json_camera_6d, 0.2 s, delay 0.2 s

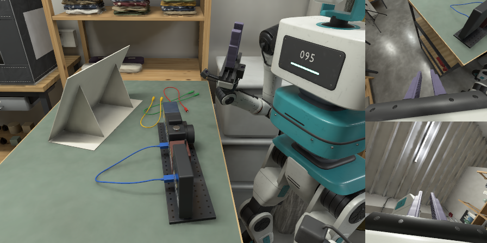R 150 -251 714, -1 -60 -80, -32 76 -57, 26. L 103 296 372, -47 65 60, 38 -47 80, 29. Base. Camera 549, 1 -86 -51
{"right": {"position": [0.150, -0.251, 0.714], "rotation": [-0.948, -0.251, 0.194, -0.317, 0.762, -0.565], "gripper": 0.026}, "left": {"position": [0.103, 0.296, 0.372], "rotation": [-0.797, -0.604, 0.029, 0.383, -0.466, 0.798], "gripper": 0.029}, "base": [0.000, 0.000, 0.000]}

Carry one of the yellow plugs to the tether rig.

{"right": {"position": [0.150, -0.252, 0.715], "rotation": [-0.946, -0.255, 0.201, -0.325, 0.760, -0.562], "gripper": 0.026}, "left": {"position": [0.101, 0.295, 0.373], "rotation": [-0.797, -0.603, 0.030, 0.383, -0.465, 0.798], "gripper": 0.029}, "base": [0.000, 0.000, -0.183]}
